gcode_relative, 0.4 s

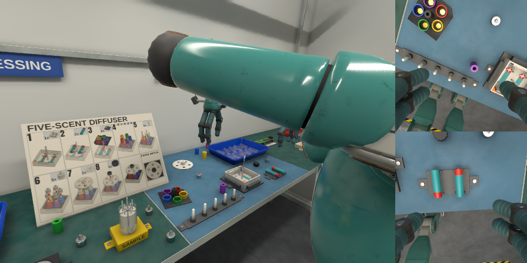R 396 -320 165, 0 -3 -100, -1 -100 3, 77, tips 0 -52 146, 12 43 147, -12 43 147. L 482 68 231, -2 2 -100, 37 -93 -3, 78, tips 0 52 146, 12 -43 147, -12 -43 147. Base. Camera 17 524 436, 73 -62 -28, -63 -77 5

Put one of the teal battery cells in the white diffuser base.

T1 G91 G1 X7.5 Y-0.3 Z-21.7 A-0.5 B0.2 C-0.4 S46.8
T1 M100 (thumb) 0.0 10.4 0.0
T1 M100 (index) 0.0 -14.6 0.0
T1 M100 (middle) 0.0 -14.6 0.0
T2 G91 G1 X21.4 Y53.9 Z-69.4 A0.4 B0.0 C11.9 S48.4
T2 M100 (thumb) 0.0 -10.7 0.0
T2 M100 (index) 0.0 14.0 0.1
T2 M100 (middle) 0.0 14.0 0.1
